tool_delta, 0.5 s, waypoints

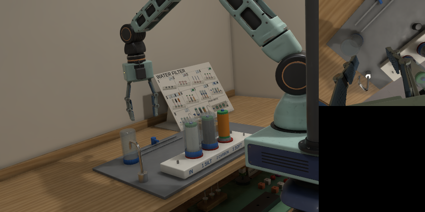R -89 298 1213, 1 100 0, 96 -1 28, 73. Base. Camera 1353, -2 22 97, 99 11 0

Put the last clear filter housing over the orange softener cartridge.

R524438512500500446500
